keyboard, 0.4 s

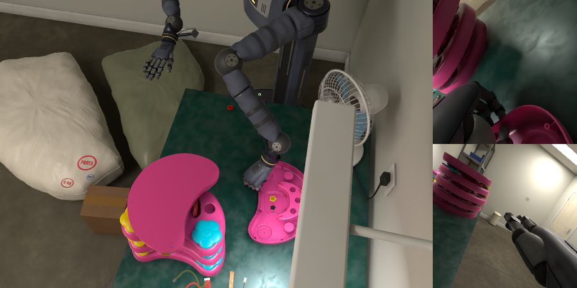R -233 1156 1072, -6 84 -54, -34 -52 -78, 30, tips 55 104 75, 27 143 97, 4 154 102, -18 145 98, -40 122 85. L 113 1287 646, 17 98 -13, 91 -10 41, 0, tips 16 -36 105, 19 -51 107, 6 -45 63, -10 -42 56, -22 -42 51. Camera 1303, -2 84 54, 100 3 0

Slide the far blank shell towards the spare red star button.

R> x1 L> a30 w37 q5 thumb 1 1 1 ring 0 -1 -1
